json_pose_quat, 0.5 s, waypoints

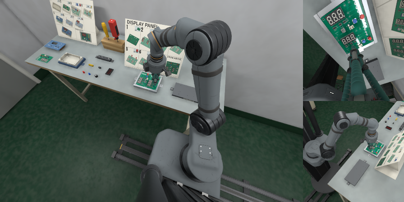R 432 315 49, 0 0 -100, 97 25 0, 4. Base. Camera 1 190 635, 44 16 -88, 33 -94 0
{"arm": {"position": [0.432, 0.315, 0.049], "rotation": [0.001, -0.611, -0.792, -0.002], "gripper": 0.004}, "base": [0.000, 0.000, 0.000]}

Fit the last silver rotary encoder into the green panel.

{"arm": {"position": [0.432, 0.315, 0.047], "gripper": 0.020}}
